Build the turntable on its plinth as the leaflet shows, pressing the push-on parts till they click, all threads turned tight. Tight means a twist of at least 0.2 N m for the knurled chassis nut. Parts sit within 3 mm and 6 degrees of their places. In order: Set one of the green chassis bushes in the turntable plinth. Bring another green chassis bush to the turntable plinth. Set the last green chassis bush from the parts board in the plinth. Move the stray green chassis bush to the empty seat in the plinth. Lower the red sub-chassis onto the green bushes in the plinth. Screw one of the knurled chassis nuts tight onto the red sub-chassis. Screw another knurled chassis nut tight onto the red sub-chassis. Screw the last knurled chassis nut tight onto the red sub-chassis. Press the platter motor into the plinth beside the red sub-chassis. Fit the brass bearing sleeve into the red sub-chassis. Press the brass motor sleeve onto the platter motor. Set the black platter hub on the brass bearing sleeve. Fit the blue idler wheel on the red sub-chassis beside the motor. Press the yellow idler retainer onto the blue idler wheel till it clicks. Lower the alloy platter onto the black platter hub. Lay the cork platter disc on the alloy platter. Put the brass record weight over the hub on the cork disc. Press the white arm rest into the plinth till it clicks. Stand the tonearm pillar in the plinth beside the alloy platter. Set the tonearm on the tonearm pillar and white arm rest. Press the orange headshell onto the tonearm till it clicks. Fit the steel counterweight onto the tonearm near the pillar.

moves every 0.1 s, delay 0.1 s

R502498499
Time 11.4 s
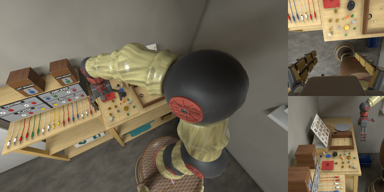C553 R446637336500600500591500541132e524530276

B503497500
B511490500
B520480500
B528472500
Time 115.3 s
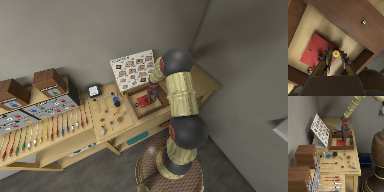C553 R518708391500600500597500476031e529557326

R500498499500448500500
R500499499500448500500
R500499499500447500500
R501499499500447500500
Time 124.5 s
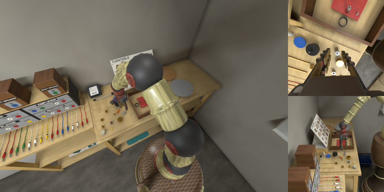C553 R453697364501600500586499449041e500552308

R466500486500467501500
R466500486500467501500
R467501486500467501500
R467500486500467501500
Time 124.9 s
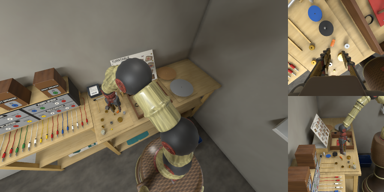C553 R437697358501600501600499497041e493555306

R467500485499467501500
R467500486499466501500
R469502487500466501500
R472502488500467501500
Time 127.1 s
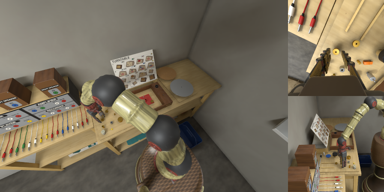C553 R408709345500600500554500584041e473568305

hold
hold
R501505500
R501510500
R501510499
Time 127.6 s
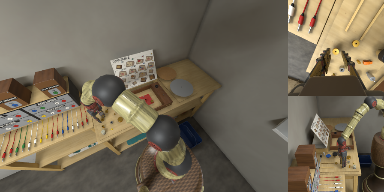C553 R408711345500600500554500584041e472570306

R501505499
R502502499
R502500499
hold
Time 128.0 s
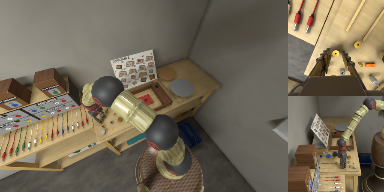C553 R408714345500600500554500584041e472571306

hold
R501498500500501500476
hold
hold
hold
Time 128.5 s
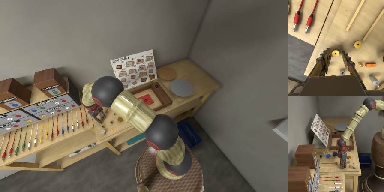C553 R408714345500600500555500584041e471571306

hold
hold
hold
hold
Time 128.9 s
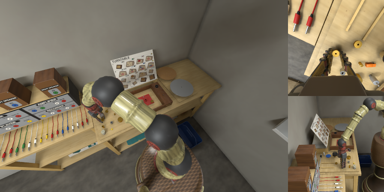C553 R408714345500600500555500584026e471571306

hold
hold
hold
hold
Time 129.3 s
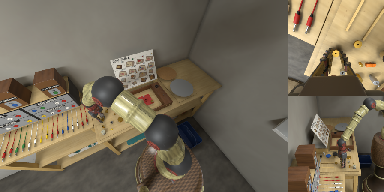C553 R408714345500600500555500583025e471571306

hold
hold
R505489501
R511480503500498501500
R521477506500491501500
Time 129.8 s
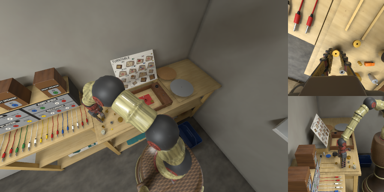C553 R410710346500600500554500584025e475568305

R530480509500482500500
R534484512500474499500
R536488514500469499500
R541490515500467499500
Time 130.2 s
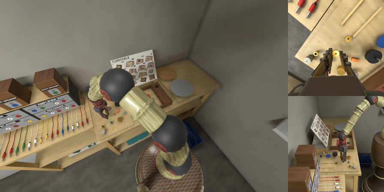C553 R423704351500600500521500598025e483561306

R544489516500467500500
R546489516500467500500
R547490516501467499500
R547490516501467499500
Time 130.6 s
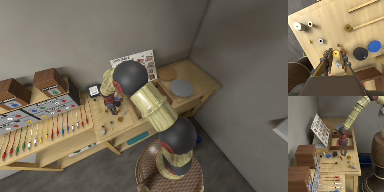C553 R442700358499600500471500596025e495555308

R547490517500467499500
R547490517500467499500
R547490517500467500500
R547490517500467500500
